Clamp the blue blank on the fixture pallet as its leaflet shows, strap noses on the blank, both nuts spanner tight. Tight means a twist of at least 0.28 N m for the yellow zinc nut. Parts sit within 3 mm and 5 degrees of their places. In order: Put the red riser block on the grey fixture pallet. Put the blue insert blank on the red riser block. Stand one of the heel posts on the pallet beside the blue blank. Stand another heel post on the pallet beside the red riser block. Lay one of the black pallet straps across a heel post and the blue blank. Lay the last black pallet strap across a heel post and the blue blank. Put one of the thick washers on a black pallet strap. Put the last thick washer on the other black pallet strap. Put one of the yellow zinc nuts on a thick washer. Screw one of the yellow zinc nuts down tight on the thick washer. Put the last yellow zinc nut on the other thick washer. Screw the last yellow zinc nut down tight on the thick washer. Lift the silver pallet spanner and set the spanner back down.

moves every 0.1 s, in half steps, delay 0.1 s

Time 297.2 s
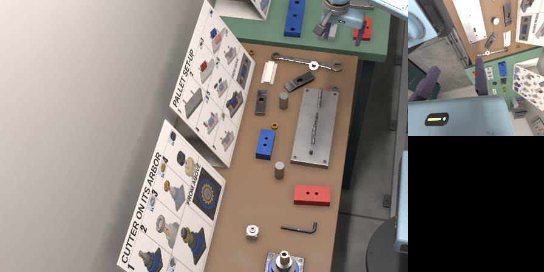C554 R565823555490599495405492530072e638794519

hold
B500496500
B500486500
B500472500
B500459500
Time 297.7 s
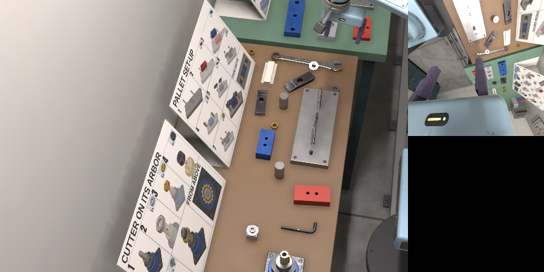C554 R565823559491599495405492530072e639794521

B500450501
B499445501
B499443500
B500444500
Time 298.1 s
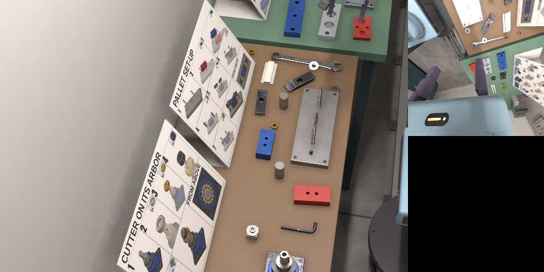C554 R570823581490599495405492530072e643794541

B500449500
B500459500
B500469501
B500481501
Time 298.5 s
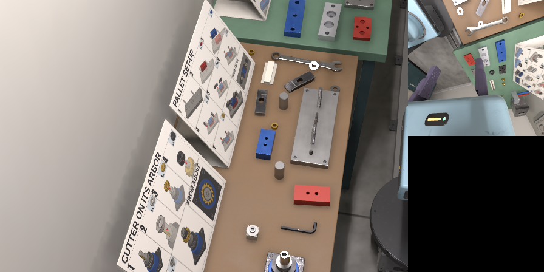C554 R575823602490599495405492530072e648794563

hold
hold
hold
hold
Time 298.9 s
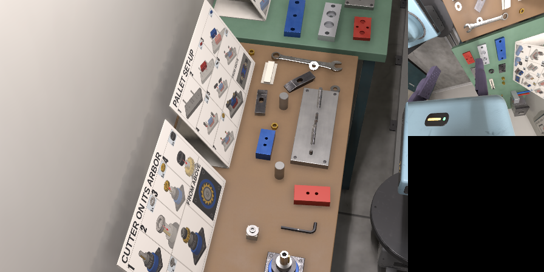C554 R575823604490599495405492530072e649794568

hold
hold
R499496486500496500488
R494494469500488500500
R489506441498476499500
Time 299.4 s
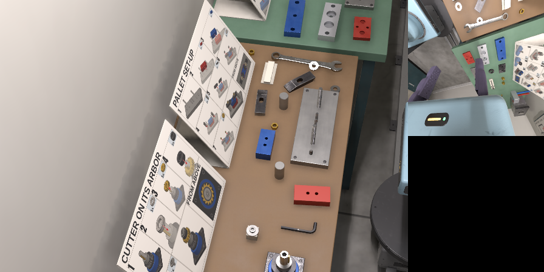C554 R575822603491599495405492529069e649793567

R486524420496468499500
R485534409496464499500
R485538406498462499500
R483542408498464499500
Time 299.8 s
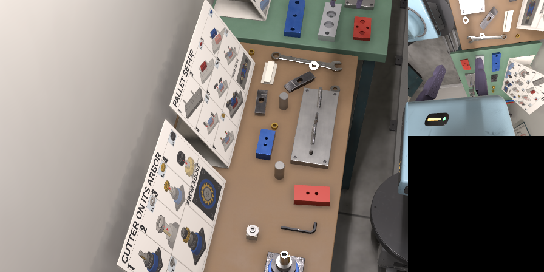C554 R572827587493599491400493507060e651793564

R485544406497464497500
R485544409497464497500
R484546411497464497500
R483548408498464499500
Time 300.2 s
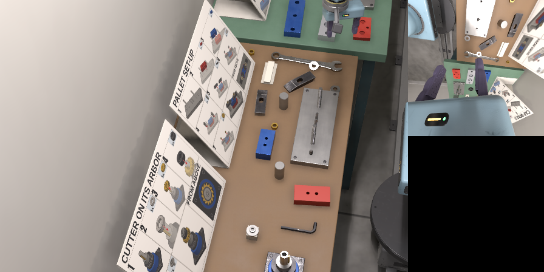C554 R569836567497599488402495479060e651793561

R485548409498464499500
R485550409497464497500
R484550411497466497500
R484552411500466497500
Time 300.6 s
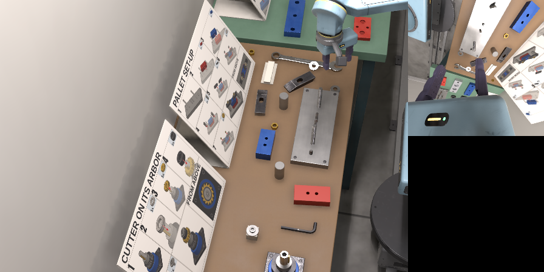C554 R566847546502599487412496453060e646794559

R485550409500466497500
R485550412498466499500
R484552413498466499500
R485552415500466497500
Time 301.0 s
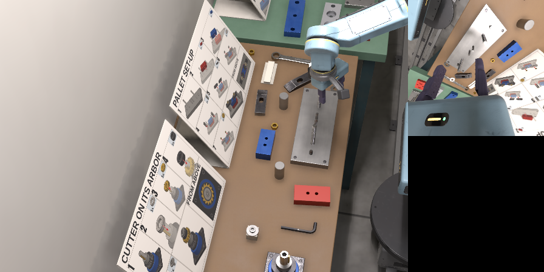C554 R562859526508599487427497432060e636796556

R487552413500464497500
R487554413500466497500
R485554415500466497500
R484556413500466497500
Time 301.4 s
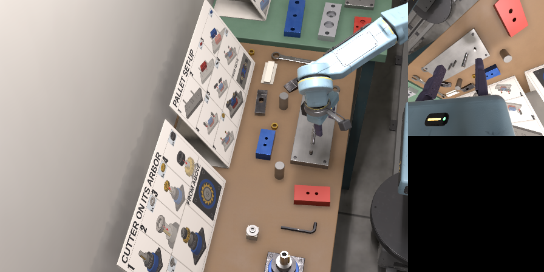C554 R559870507513599490448499415060e623802549

R484558416500466497500
R486558418500466497500
R484560419500466497500
R488556430500470500500
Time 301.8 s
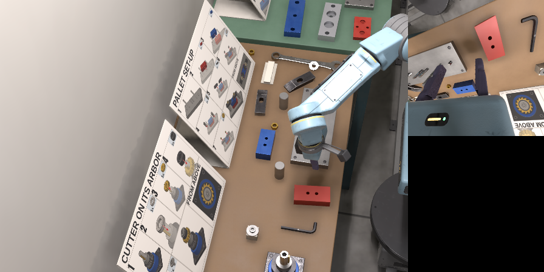C554 R556883488518598494472500404060e609812539

R491550443500476500500
R494538464500484500500
R495528481
R498514493500498500500
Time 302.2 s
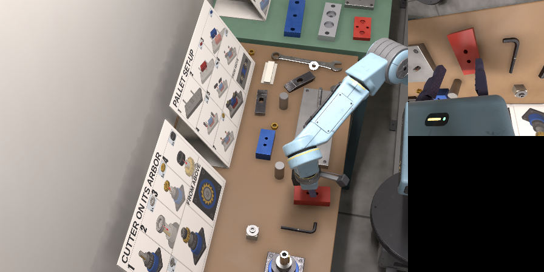C554 R554894476520598498491500400060e601821530

R500504497
hold
hold
R502510501
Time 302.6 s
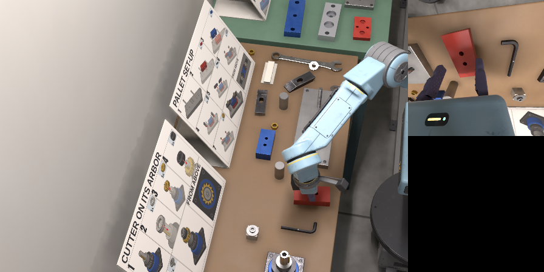C554 R554896474520598499491500400060e600822529

R503522500
R503534500497502500500
R500538500
R500532503
